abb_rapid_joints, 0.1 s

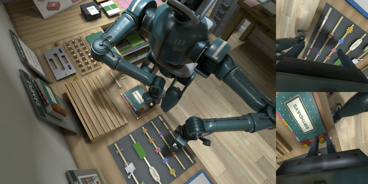R joints 88 -3 -103 105 -96 77 -135, 281 93 55, 0 1 -100, -90 43 0, 25. L joints 101 75 -107 122 89 -83 -44, 369 322 112, 0 0 -100, 100 -1 0, 110. Torso joints 369. Base. Camera 702 252 936, -42 -26 -87, -65 76 9
T_ROB_R: MoveAbsJ [88.1,-3.4,-103.5,105.0,-95.5,77.2,-135.2], vmax, fine, tool0;
T_ROB_R: g_MoveTo 24.8;
T_ROB_L: MoveAbsJ [100.7,74.9,-106.9,121.6,88.8,-82.9,-44.5], vmax, fine, tool0;
T_ROB_L: g_MoveTo 110.0;
Set_torso [368.8];
Set_base [0.0,0.0,0.0];

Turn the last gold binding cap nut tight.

T_ROB_R: g_MoveTo 17.3;
Set_base [0.1,0.0,0.0];
